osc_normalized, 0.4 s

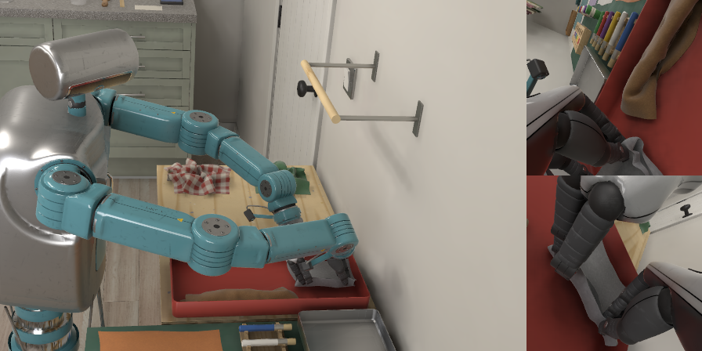R 706 -164 37, 37 0 -93, 0 100 0, 0, tips 14 37 125, 17 51 126, 4 49 125. L 610 -164 36, 37 0 -93, 0 100 0, 0, tips 12 -36 126, 17 -50 125, 3 -52 126. Base. Camera 241 -1516 1019, 17 87 -46, 99 -15 8

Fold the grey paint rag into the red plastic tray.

[0.002, -0.058, -0.063, 0.000, 0.000, 0.000, 1.00, 0.000, 0.000, 0.000, 0.000, 0.000, 0.000, 0.000, 0.000, 0.000, 0.000, -0.055, -0.060, 0.000, 0.000, 0.000, 1.00, 0.000, 0.000, 0.000, 0.000, 0.000, 0.000, 0.000, 0.000, 0.000, 0.000, 0.000, 0.000]
